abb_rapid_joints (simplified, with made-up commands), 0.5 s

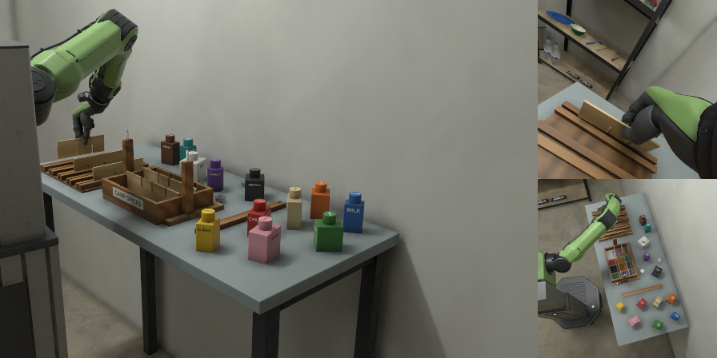R joints -46 126 80 20 121, 559 -468 80, 2 6 -100, 99 16 3, 0, tips 15 39 124, 23 53 126, 6 54 125, -10 42 56. Torso joints 640. Base. Camera -1171 189 557, 73 -60 -32, -63 -78 4
MoveAbsJ [-46.4,125.6,79.9,20.0,120.8], v10, fine, tool0;
g_MoveTo 0.0;
Set_thumb [14.6,39.3,124.2];
Set_index [23.2,52.7,125.9];
Set_middle [5.8,53.5,124.5];
Set_ring [-10.2,42.4,56.4];
Set_torso [640.2];
Set_base [0.0,0.0,0.0];

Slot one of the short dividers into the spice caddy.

MoveAbsJ [-44.3,124.9,78.2,24.7,120.4], v40, fine, tool0;
Set_thumb [17.1,57.7,116.5];
Set_index [20.6,41.0,121.0];
Set_middle [5.3,47.0,121.7];
Set_ring [-10.2,42.4,56.3];
Set_base [0.1,0.0,0.0];
